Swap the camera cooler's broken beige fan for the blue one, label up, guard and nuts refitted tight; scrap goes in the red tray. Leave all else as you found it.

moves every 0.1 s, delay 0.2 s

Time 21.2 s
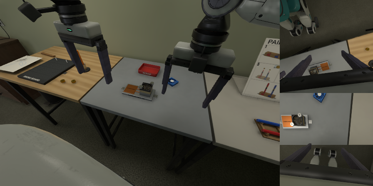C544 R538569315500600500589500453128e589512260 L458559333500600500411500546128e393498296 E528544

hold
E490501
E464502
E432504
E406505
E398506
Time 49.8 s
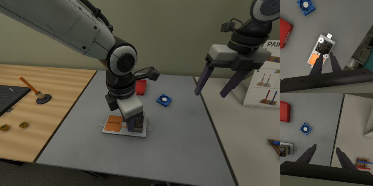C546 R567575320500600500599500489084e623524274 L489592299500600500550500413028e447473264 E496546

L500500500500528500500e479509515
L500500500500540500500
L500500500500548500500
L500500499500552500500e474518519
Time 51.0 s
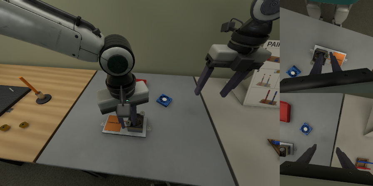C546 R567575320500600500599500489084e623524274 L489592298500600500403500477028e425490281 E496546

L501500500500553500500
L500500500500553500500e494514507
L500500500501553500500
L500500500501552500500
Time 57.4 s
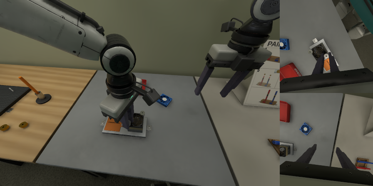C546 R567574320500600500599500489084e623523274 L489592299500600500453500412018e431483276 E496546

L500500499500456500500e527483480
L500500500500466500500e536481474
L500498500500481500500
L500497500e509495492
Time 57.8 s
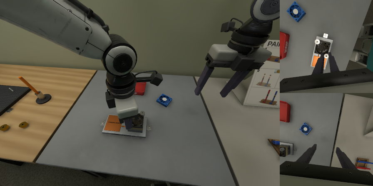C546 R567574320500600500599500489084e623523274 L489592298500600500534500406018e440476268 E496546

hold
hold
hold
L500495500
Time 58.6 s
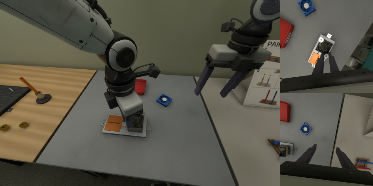C546 R567574320500600500599500489084e623524274 L489589298500600500549500413019e446472263 E496546

L499488509500535500500
L499493519500542500500
L500499526500546500500e479529531
L500502531500549500500e482534532
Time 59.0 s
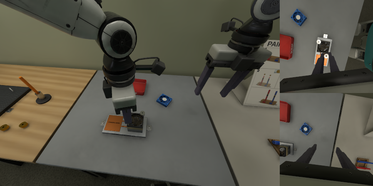C546 R567574320500600500599500489084e623523274 L489584300500600500521500402019e435475268 E496546

L499503533500551500500e488531526
L499503532501551500500e494528521
L499503531501551500500e497526519
L499505530501552500500e499525517
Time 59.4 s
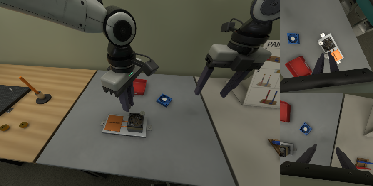C546 R567575320500600500599500489084e623524274 L489583313500600499444500417018e427489280 E496546

L499508526500552500500e501524515
L500515518501552500500e501523513
L500522511501552500500e499523511
L500528505501552500500e497523510
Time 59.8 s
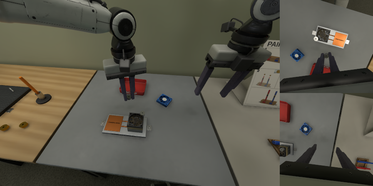C546 R567574320500600500599500489084e623524274 L489586326500600499402500480018e426500288 E496546

L500530502500550500500e497523509
L500527500500545500500e498520507
L500523500501537500500
L500517500501526500500
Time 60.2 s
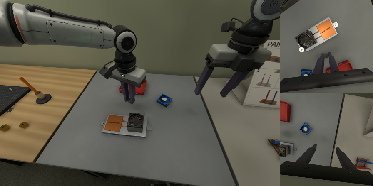C546 R567574320500600500599500489084e623523274 L489595329500600500411500547018e426510293 E496546

L500513500500516500500
L501511500500507500500
L501509500500502500517
L500505499
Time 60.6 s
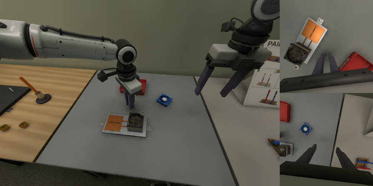C546 R567574320500600500599500489084e623523274 L488605329500600500445500584018e425516295 E496546

hold
hold
L500501500
hold
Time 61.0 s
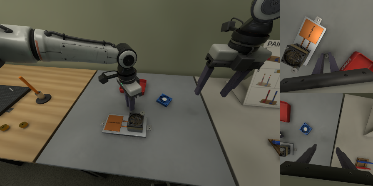C546 R567574320500600500599500489084e623523274 L489607329500600500447500585029e425518295 E496546

hold
hold
L500498500500504500500
L500495500500510500500
L500490500500520500500
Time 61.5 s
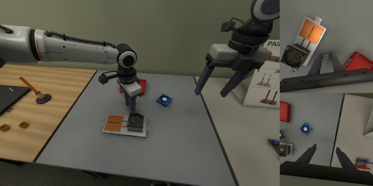C546 R567574320500600500599500489084e623523274 L489607329500600500448500585035e425518295 E496546

L500485500500529500500e497495498
L500481500500538500500e498493498
L500478500500545500500e497494498
L500476500500548500500e497496498
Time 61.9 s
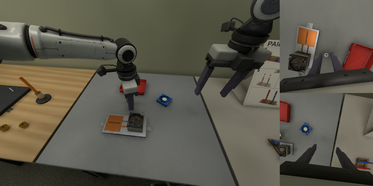C546 R567574320500600500599500489084e623524274 L489602329500600500480500598035e424517295 E496546

L500475500500550500500e497496498
L500476499500550500500e498498499
L501479498500550500500e499497499
L504484494500550500500e501499500
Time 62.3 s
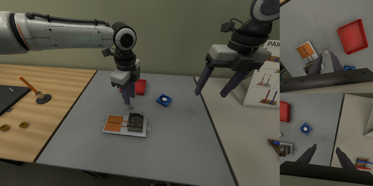C546 R567575320500600500599500489084e623524274 L489592329500600500551500586035e423515294 E496546

L508488489500550500500e501500500
L511495485500550500500e503502501
L513499482500550500500e504503502
L515500480500550500500e505505503
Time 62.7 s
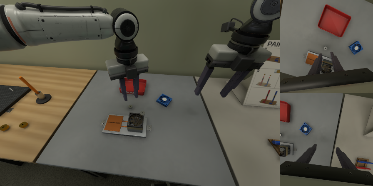C546 R567574320500600500599500489084e623524274 L491585325500600500596500529035e423515293 E496546

L515500480500550500500e506505503
L514501480500550500500e507506503
L513501481500548500500e506504502
L512500483500541500500
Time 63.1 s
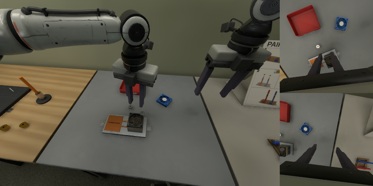C546 R567575320500600500599500489084e623524274 L497586317500600500589500455035e425516295 E496546

L510500486500533500500
L507500491500523500500
L503500495499514500500
L501500498499507500500
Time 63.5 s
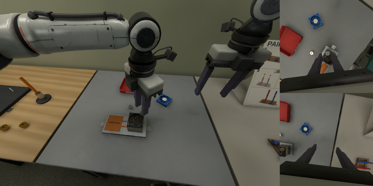C546 R567574320500600500599500489084e623524274 L502585311500600500554501416035e428518296 E496546

L501500499
hold
L500500500
hold
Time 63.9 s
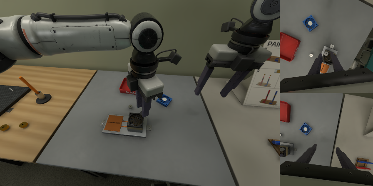C546 R567574320500600500599500489084e623524274 L503585309500600500542500409035e429519296 E496546

L500504501
L500508501500500500497
L500512501
L500513500
L500512500e499501500
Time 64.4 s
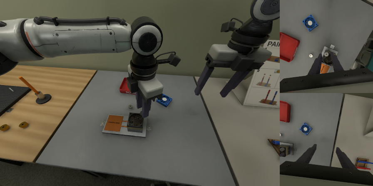C546 R567574320500600500599500489084e623524274 L503588309500600500542500409035e429520296 E496546

L500509500e499500500
L500504500
hold
hold
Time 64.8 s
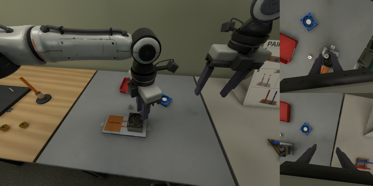C546 R567574320500600500599500489084e623524274 L503592309500600500542500409032e429521296 E496546

L500500500500500500467
hold
hold
hold
hold
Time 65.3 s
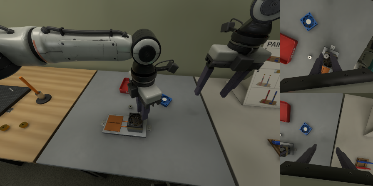C546 R567575320500600500599500489084e623524274 L503593309500600500542500409019e429522297 E496546

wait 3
L500500500500486500500
L500500500501472500500
L500500500501460500500
L500500500500451500500e500492498
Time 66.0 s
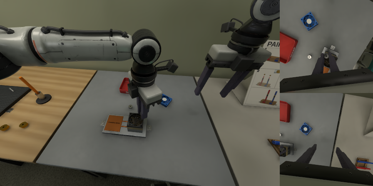C546 R567575320500600500599500489084e623524274 L503593309500600500544500410019e429522297 E496546

L500500501500448500500
L500500501500447500500
L500500501500447500500e502491498
L500500501500447500500
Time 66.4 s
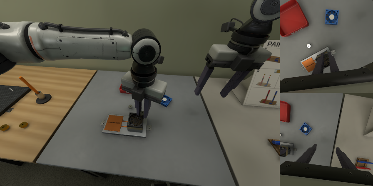C546 R567574320500600500599500489084e623524274 L503592309500600500593500463019e429519296 E496546

L500500501500447500500e501489497
L500500501500447500500
L500500501500447500500
L500500501500447500500e503490497
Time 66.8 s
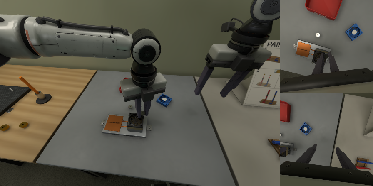C546 R567574320500600500599500489084e623524274 L503592309500600500595500532019e430515295 E496546

L500500501500447500500
L500500500500447500500e503488496
L500500500500447500500
L500500500500447500500e504487495
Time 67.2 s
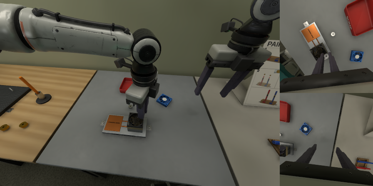C546 R567574320500600500599500489084e623524274 L503592309500600500534500594019e430511294 E496546

L500500500500447500500
L500500500500447500500e505487495
L500500500500447500500
L500500500500448500500e506486494
